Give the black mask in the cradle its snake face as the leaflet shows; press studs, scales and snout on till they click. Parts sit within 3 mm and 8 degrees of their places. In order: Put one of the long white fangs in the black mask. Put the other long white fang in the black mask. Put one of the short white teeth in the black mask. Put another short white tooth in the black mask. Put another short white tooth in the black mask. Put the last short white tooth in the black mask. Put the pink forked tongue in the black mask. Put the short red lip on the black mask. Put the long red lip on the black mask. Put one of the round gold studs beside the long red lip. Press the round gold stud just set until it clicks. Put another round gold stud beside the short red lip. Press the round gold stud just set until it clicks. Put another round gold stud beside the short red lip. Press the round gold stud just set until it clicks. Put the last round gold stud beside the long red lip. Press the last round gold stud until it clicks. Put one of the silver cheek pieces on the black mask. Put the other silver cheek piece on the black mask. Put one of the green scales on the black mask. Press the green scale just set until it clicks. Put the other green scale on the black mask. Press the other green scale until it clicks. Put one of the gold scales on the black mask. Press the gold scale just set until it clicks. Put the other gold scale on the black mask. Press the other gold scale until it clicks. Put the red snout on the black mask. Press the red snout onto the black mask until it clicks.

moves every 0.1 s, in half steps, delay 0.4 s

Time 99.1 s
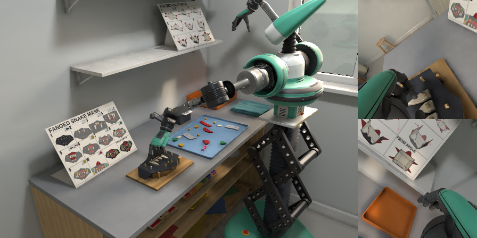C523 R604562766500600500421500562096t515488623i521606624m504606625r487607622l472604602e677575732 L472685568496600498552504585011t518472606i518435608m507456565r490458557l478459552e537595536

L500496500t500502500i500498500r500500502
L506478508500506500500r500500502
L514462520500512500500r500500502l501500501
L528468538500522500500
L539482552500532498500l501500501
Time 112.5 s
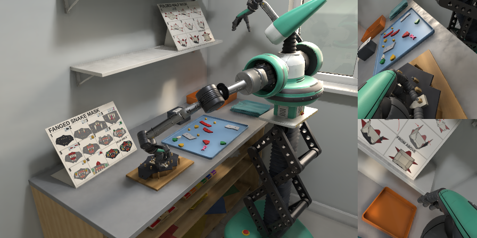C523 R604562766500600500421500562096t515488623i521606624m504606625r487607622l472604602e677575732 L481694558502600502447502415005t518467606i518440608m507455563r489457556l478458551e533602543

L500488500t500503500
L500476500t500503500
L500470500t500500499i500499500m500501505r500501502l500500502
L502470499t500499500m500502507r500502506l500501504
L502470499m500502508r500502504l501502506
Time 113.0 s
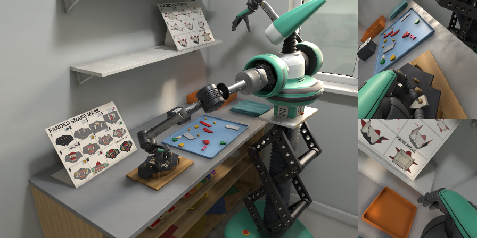C523 R604562766500600500421500562096t515488623i521606624m504606625r487607622l472604602e677575732 L481693558502600502447502415010t518471607i518436608m507455563r489457556l478458551e533602543

L500470500m500500506r501503504
L500482500m500499504r501502504l500500503
Ll500500502
Lm500500502r500500502
Lr499499502l501501502
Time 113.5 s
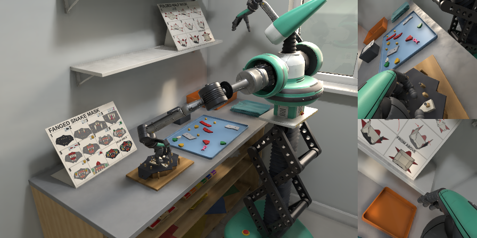C523 R604562766500600500421500562096t515488623i521606624m504606625r487607622l472604602e677575732 L481686558501600502447502415010t518471606i518435608m507457570r490459560l478460556e535598538

L501496502t499502500i499498500
L503478515500496500500
L505460532500488500500
L512466562500476500500t500501500
L518482589500468500500
L519492603500464500500
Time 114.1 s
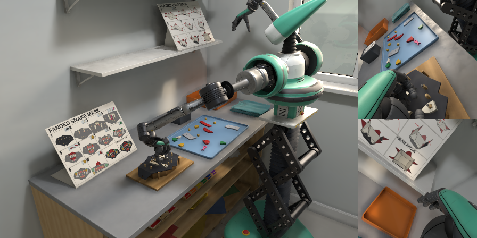C523 R604562766500600500421500562096t515488623i521606624m504606625r487607622l472604602e677575732 L481684558502600502447502415010t518471606i518435608m507457574r490460565l479461559e536597537

L518496607500460498500
L518498607500460498500
L518498607500460500500
L518498605500460500500
L518500605500460500500
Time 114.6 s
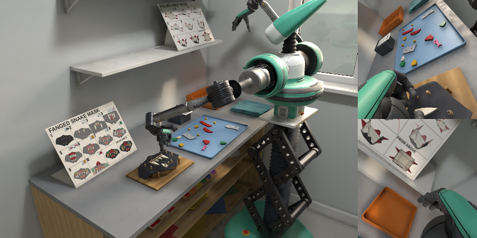C523 R604562766500600500421500562096t515488623i521606624m504606625r487607622l472604602e677575732 L484678576501600501467501406013t517473606i517433608m507457574r490460566l479461560e542593530

L520504607500462500500
L520510607500462500500
L516520605500462502500
L517528603500462502500
L517540601500462500500
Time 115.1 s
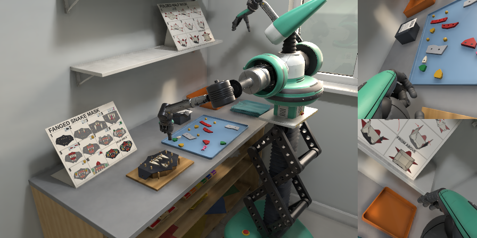C523 R604562766500600500421500562096t515488623i521606624m504606625r487607622l472604602e677575732 L489678604501600500504500400013t517473606i517433608m507457574r490460566l479461560e542593530

L516552598500464500500
L515558592500466502500e460534581
L515558586500468502500e469540579
L510550572500474502500
L508542553500480502500
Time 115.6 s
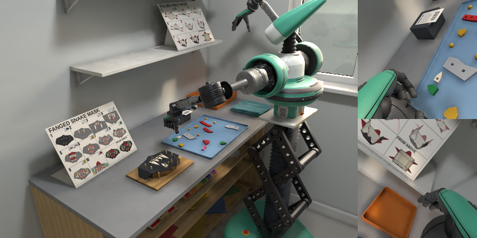C523 R604562766500600500421500562096t515488623i521606624m504606625r487607622l472604602e677575732 L493684632501600500537500407013t517473606i517433608m507457574r490460566l479461560e533598541

L503524530499488504500
hold
hold
hold
hold
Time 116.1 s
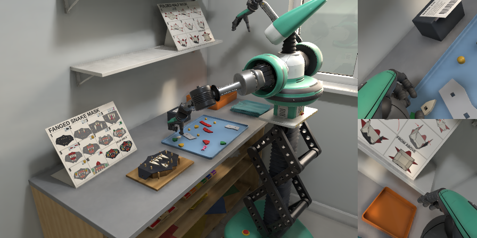C523 R604562766500600500421500562096t515488623i521606624m504606625r487607622l472604602e676575732 L497697652501600500560500420013t517473606i517433608m507457574r490460566l479461560e526608559

hold
L503512495
L504524491
L504528493
L502526499
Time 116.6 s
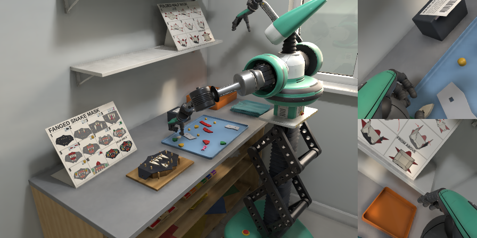C523 R604562766500600500421500562096t515488623i521606624m504606625r487607622l472604602e676575732 L497698654500600500561500421013t517473606i517433608m507457574r490460566l479461560e526609561

L500522500
L500518500
hold
L502504500
Li500499501
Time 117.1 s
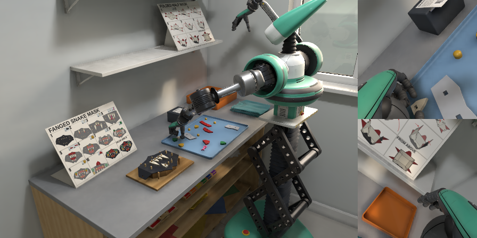C523 R604562766500600500421500562096t515488623i521606624m504606625r487607622l472604602e677575732 L498704652500600500561500421013t517473606i517433608m507457574r490460566l479461560e527611562

hold
Lt501498501i500502501
Lt500495501i500504501
L502502500
Lt500496500i500505500
Li501505500
Li500502500
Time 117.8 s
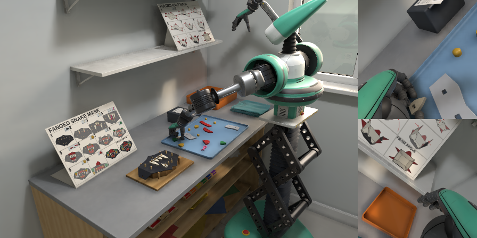C523 R604562766500600500421500562096t515488623i521606624m504606625r487607622l472604602e677575732 L497706653499600500561500421012t517472606i517434607m507457574r490460566l479461560e527612562

L500500498t501499498i501503498m500500499l500500499
L500494498t501495497i501506497m500500497r500500497l500500497
L500484498t501491495i502509495l501500497
L500470500t500493497i501507497m500500497
L500464500t501491496i502510496m500500497r500500497l501499497
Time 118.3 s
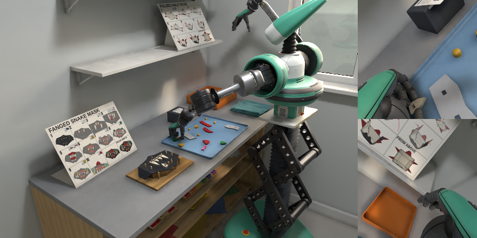C523 R604562766500600500421500562096t515488623i521606624m504606625r487607622l472604602e677575732 L498705653500600500561500421006t517469607i518439608m507457574r490460566l479461560e527612562

L500474500m500500497
Lt501491496m500500497r500500497
Lt501490495i501511494m500500497r500499497l500500498
Lm500500497l500500498
L501496496500498498500m500500497r500499498l500500498
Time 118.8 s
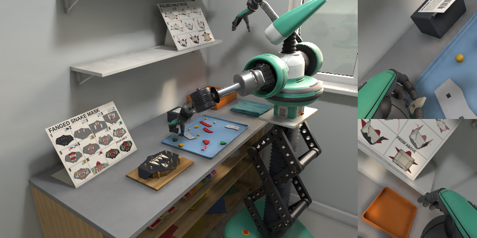C523 R604562766500600500421500562096t515488623i521606624m504606625r487607622l472604602e676575732 L497699653499600500561500421005t518468606i519439608m507456570r490460561l479460556e527610560

L500484482500490500500t501489494m500500497r500499498l500499498
L496470464500480500500m500499498
L496460450500472500500
L495452441498466500500m500499499r500499499l500499499
L496452437498464500500
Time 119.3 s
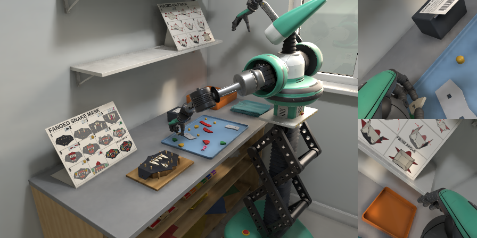C523 R604562766500600500421500562096t515488623i521606624m504606625r487607622l472604602e676575732 L498698652500600500562500422005t518468607i518440608m507456565r490459558l478460553e527609560

L494452437498464500500
L495458435498462500500
L495464435498462500500
L495474435498462500500
L493478435498464500500
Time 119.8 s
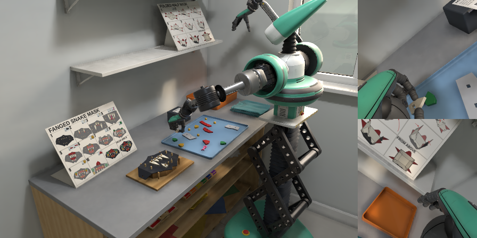C523 R604562766500600500421500562096t515488623i521606624m504606625r487607622l472604602e676575732 L496687638500600500582500443006t518468607i518440608m507455563r490458556l478458551e530604548

L493484435498464500500
L494490437498462500500
L494496437498462500500
L492498437498462500500
L494500437498464500500
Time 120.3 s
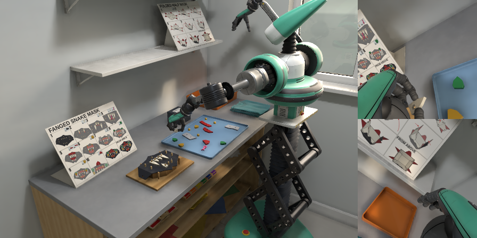C523 R604562766500600500421500562096t515488623i521606624m504606625r487607622l472604602e677575732 L494679620499600499596500474006t518468607i518440608m507455563r490458556l478458551e536597538

L495500435498464500500
L495500435498462500500
L494500437498462500500
L492500437498464501500
L492500437498464501500
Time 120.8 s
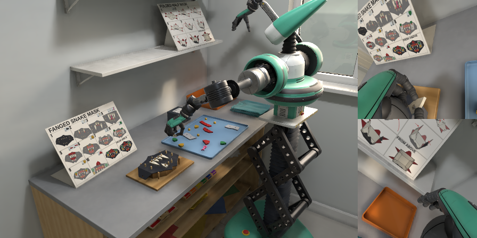C523 R604562766500600500421500562096t515488623i521606624m504606625r487607622l472604602e677575732 L493678603500600498600500508006t518468607i518440608m507455563r490458556l478458551e540593532

L495500435498462500500
L495502435498462500500
L495502435498464501500
L494506437498464501500e509500490
L494514439498464500500
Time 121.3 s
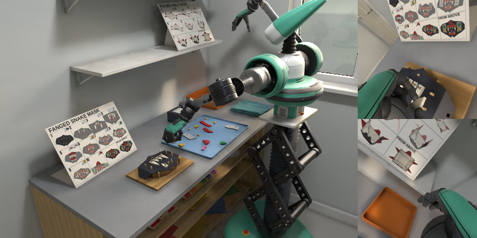C523 R604562766500600500421500562096t515488623i521606624m504606625r487607622l472604602e677575732 L491678586500600497591501542006t518468607i518440608m507455563r490458556l478458551e544590528

L494522447498468500500
L498536467498480500500
L499544487
L499530498
L500510500
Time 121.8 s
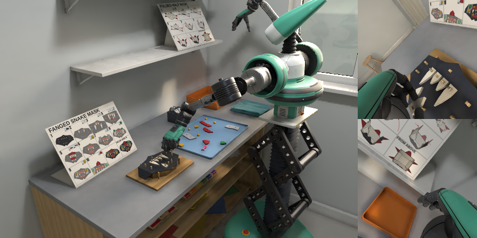C523 R604562766500600500421500562096t515488623i521606624m504606625r487607622l472604602e677575732 L490680569501600496572503569006t518468607i518440608m507455563r490458556l478458551e546589526

hold
hold
L498500500499502498500
L498502500497506495500
L498508500497506495500
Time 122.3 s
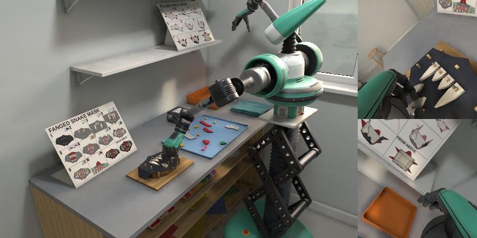C523 R604562766500600500421500562096t515488623i521606624m504606625r487607622l472604602e677575732 L489687566501600495568503573006t518468607i518440608m507455563r490458556l478458551e544591527

L498512500t500489495i502512493r499499500
L500514500
L500514500
L500514498
L500514498
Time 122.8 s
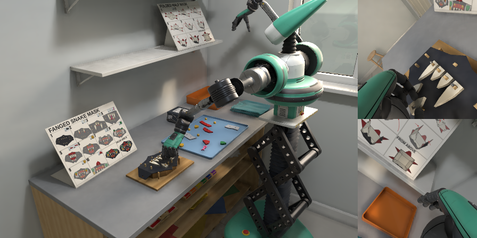C523 R604562766500600500421500562096t515488623i521606624m504606625r487607622l472604602e677575732 L489688566503600493570502571006t518468607i518440608m507455563r490458556l478458551e544591528

L500516500
L502514500
L502508500
hold
hold
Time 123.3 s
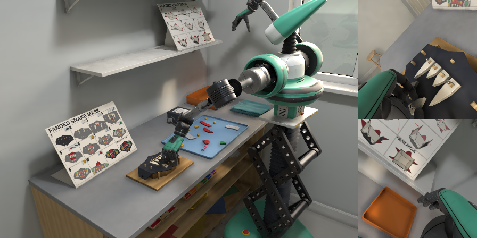C523 R604562766500600500421500562096t515488623i521606624m504606625r487607622l472604602e677575732 L489692565503600493570502571006t517468607i518440608m507455563r489457556l478458551e542593529

L500502500t500492496i502509495
Lt500497499i501503499
L500500500t500501500i500499500
Lt500502500
Lt500503500i499498500
L500498500t500503500i499497500
L500488500t500503500i499496500
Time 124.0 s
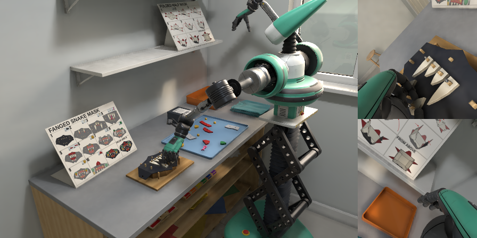C523 R604562766500600500421500562096t515488623i521606624m504606625r487607622l472604602e677575732 L489693565503600493570502571006t517468607i518439608m507455563r489457556l478458551e542593530

L500476500
L500470500t500499500i500499500
L500470500t500499500m500501502r500501502l500501501
L500472498m500501506l500502504
L500474500m500502507r500502506l501503504
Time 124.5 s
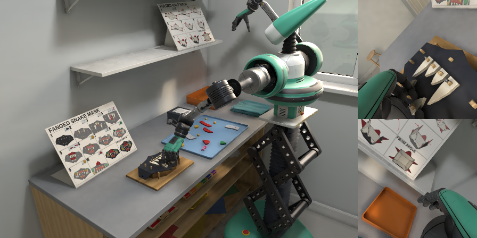C523 R604562766500600500421500562096t515488623i521606624m504606625r487607622l472604602e677575732 L489692565503600493570502571011t517472607i518436608m507455563r489457556l478458551e542593530

L500482500m500501507r500501504l501501505
Lm499500505
Lm499499504r500500502l501500503
hold
L503498503t500497500i500502500r500501504l501500503
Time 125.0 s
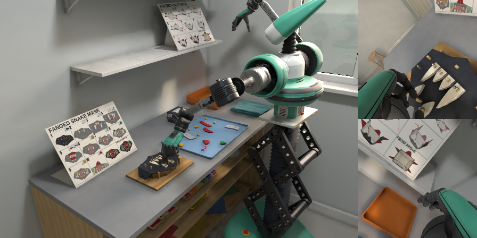C523 R604562766500600500421500562096t515488623i521606624m504606625r487607622l472604602e677575732 L489685565503600493570503571011t517472607i518435608m507457568r490459559l478460554e545590527

L513494522502508500500t501496499i501504499l500500501
L525490543502518500500t500498500i500502500l500500501
L538490565502526500500t501497498i501504498
L547496577504532499500t501492496i501508496m500500497r500499497l501500498
L547500579504534499500t500501500i500501500m501500500r500499500l501500500
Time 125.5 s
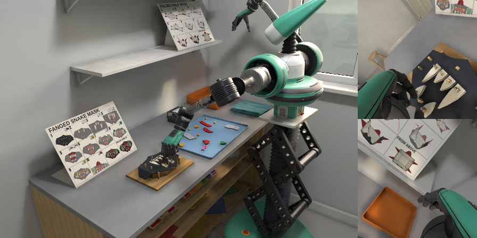C523 R604562766500600500421500562096t515488623i521606624m504606625r487607622l472604602e677575732 L489684566503600493570502571010t517471607i518435608m506456574r490460564l479461558e545590527

L542500574504536501500i499497502m500500501r500500501
L539500569504536501500m500500502
L536500566502536499500t500502501l500500501
L533502561502536499500
L531504559504536501500
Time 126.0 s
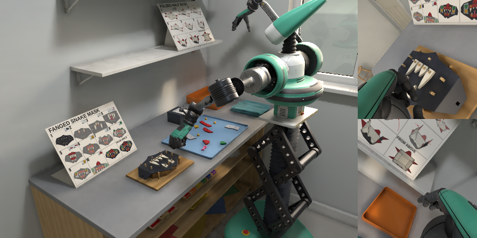C523 R604562766500600500421500562096t515488623i521606624m504606625r487607622l472604602e677575732 L499682582502600495585501553000t518464604i519442605m506457572r490460564l479461558e544591528

L530510554504536501500
L530516554502536499500
L534524549502536500500
L539528544502536500500
L547534538502536500500
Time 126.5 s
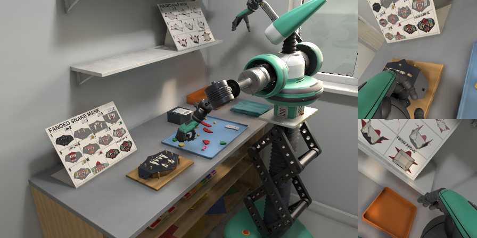C523 R604562766500600500421500562096t515488623i521606624m504606625r487607622l472604602e677575732 L508683600501600497598500522007t518469606i518438608m506457574r490460566l479461560e540594531

L550536532502536500500
L554536525504534501500e493514513
L557534518502532500500
L551528512502526500500
L542522506502520499500
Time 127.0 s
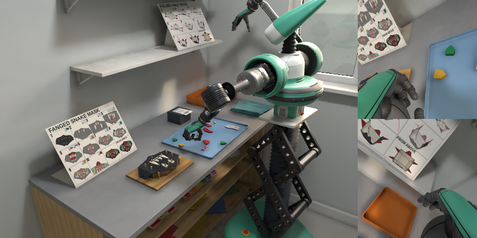C523 R604562766500600500421500562096t515488623i521606624m504606625r487607622l472604602e677575732 L518690613500600498599499488007t518469606i518438608m506457574r490460566l479461560e537599536

L522512501
L508504500500504500500
L500500500
hold
hold
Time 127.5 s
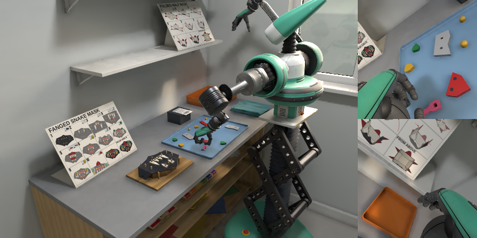C523 R604562766500600500421500562096t515488623i521606624m504606625r487607622l472604602e677575732 L532698617500600500593500462007t518469606i518437608m506457574r490460566l479461560e536603538

hold
hold
L498498500
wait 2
L500500500
hold
L500504500
L500514502500498500500
